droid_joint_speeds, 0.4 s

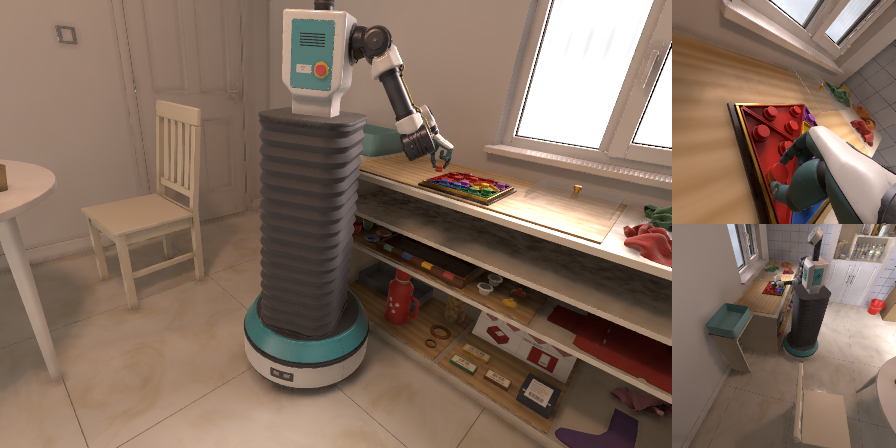R joints -15 32 117 -7 -98 87, 309 -452 885, 1 -2 -100, 20 -98 2, 14, tips 15 26 124, 15 67 125, 7 44 65, -10 41 58, -21 40 53. Torso joints 408. Base. Camera -1225 -424 1215, 89 24 -40, 29 -96 7

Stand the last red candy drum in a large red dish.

[-0.19, 0.11, -0.03, 0.05, 0.11, 0.24, 1.00, 0.000, 0.000, 0.000, 0.000, 0.000, 0.000, 0.000, 0.000, 0.000, 0.000, 0.000, 0.000, 0.000, 0.000, 0.000, 0.000, 0.000, 0.000, 0.000]
